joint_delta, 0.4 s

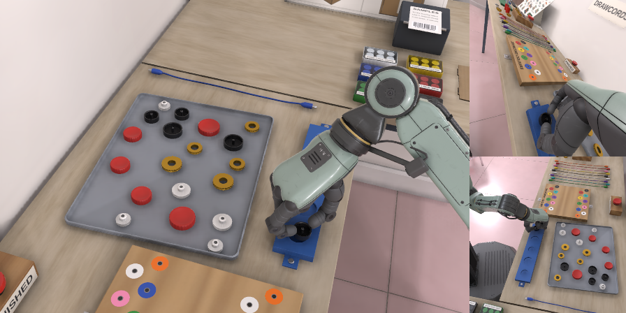R joints 47 -8 127 34 -100 -55, 391 -158 25, 0 0 -100, 94 35 0, 12, tips 22 34 129, 23 76 131, 8 54 76, -14 52 68. Torso joints 618. Camera 563 356 681, -8 -72 -69, -100 6 5

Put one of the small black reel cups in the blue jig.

R495504493498504503488t500507497i501493497m500499500r500500500
